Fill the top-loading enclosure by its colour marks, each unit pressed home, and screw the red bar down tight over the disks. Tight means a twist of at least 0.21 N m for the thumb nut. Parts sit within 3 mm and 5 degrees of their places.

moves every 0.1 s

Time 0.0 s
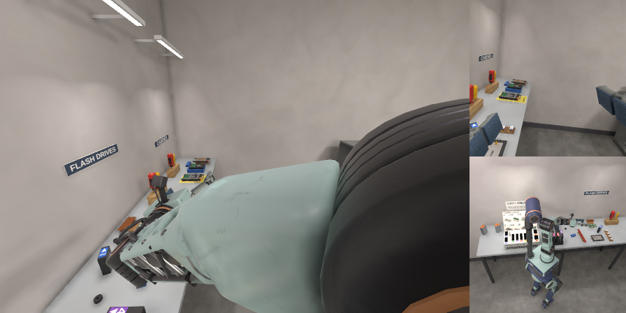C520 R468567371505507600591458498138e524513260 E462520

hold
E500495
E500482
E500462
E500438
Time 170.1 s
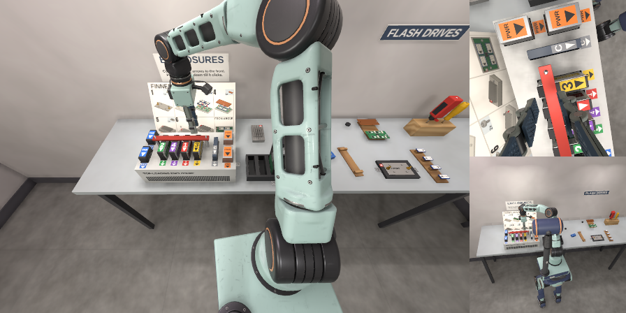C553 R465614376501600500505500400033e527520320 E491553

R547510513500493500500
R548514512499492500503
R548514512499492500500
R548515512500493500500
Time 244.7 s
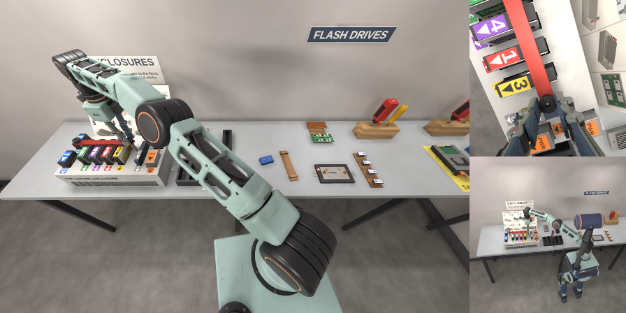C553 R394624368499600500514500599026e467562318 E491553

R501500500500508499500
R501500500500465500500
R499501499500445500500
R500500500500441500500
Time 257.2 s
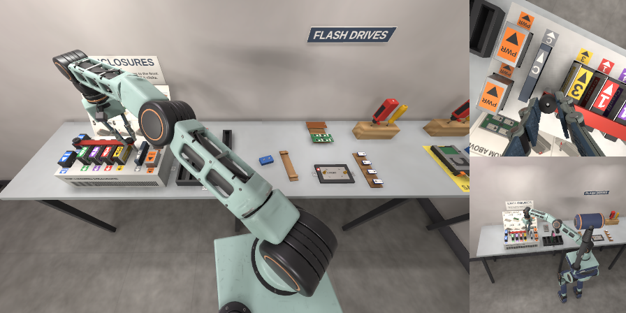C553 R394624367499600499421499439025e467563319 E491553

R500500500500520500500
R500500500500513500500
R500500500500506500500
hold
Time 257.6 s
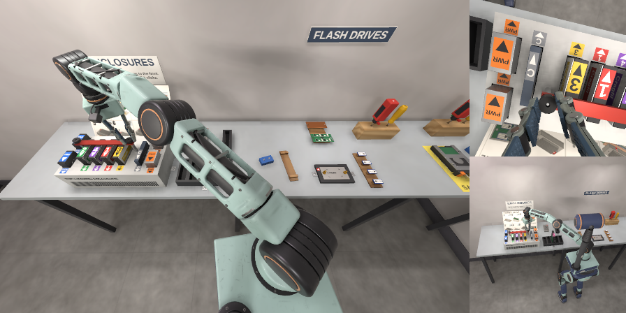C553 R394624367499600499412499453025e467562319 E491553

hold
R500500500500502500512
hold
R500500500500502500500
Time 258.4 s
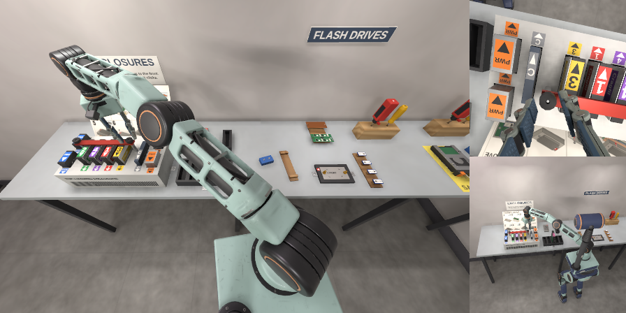C553 R394620367499600499411499455037e467563318 E491553

R501479499e487516491
R501489499e492510495
hold
hold
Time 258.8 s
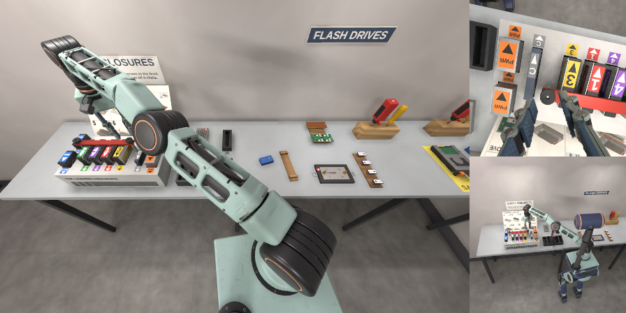C553 R394616367499600500411499455037e463567316 E491553

hold
R500500500
hold
R501498499e507487503
R505494496e522465507
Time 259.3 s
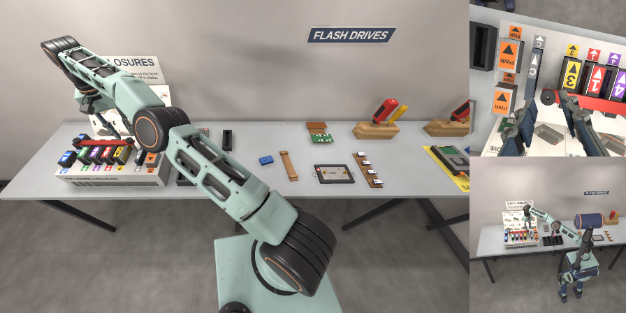C553 R395616367499600500411499455037e465565317 E491553

R510490493e527457508
R513487489e527460505
R515485487
R519483485
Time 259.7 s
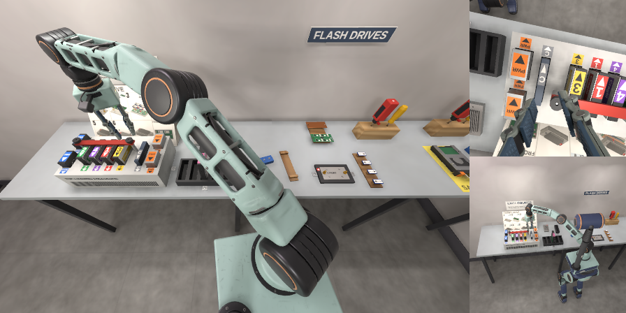C553 R401610362499600500411499455037e476547319 E491553

R523483482
R526482479
R529480476
R530481476
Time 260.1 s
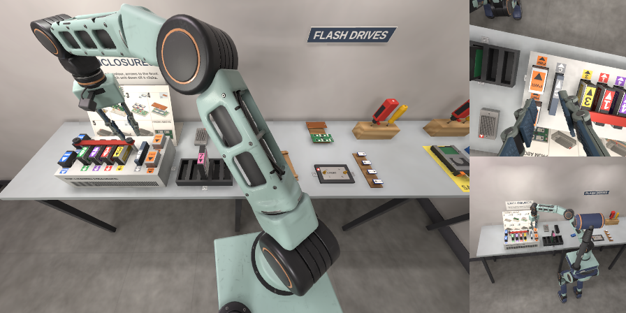C553 R413602353498600500411499455037e490529315 E491553

R528483477
R522486481
R515490488
R508495494
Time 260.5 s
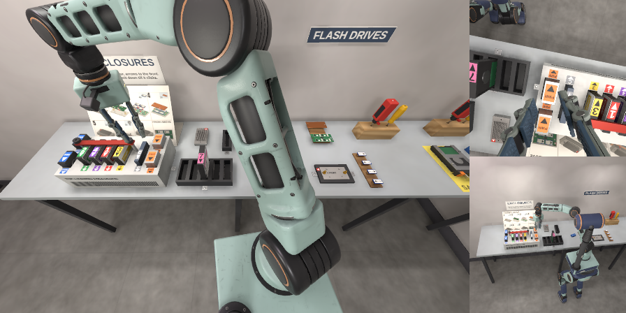C553 R421596346498600500411499455037e501518309 E491553

R503499498
hold
hold
hold
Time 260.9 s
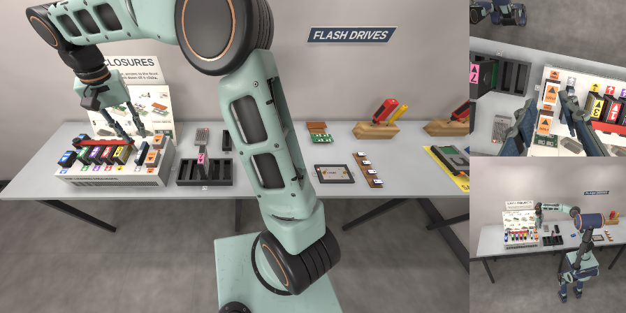C553 R422596345499600500411499455037e501518308 E491553

hold
hold
hold
hold
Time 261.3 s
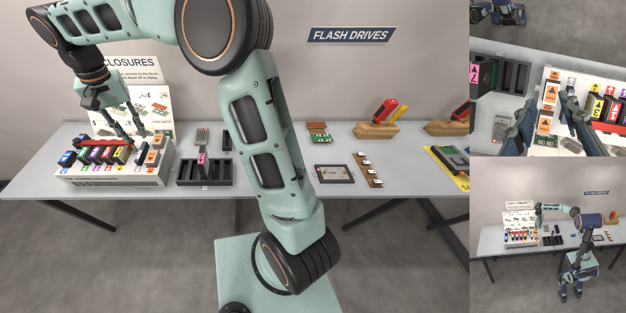C553 R422596345499600499411499455037e501518308 E491553

done
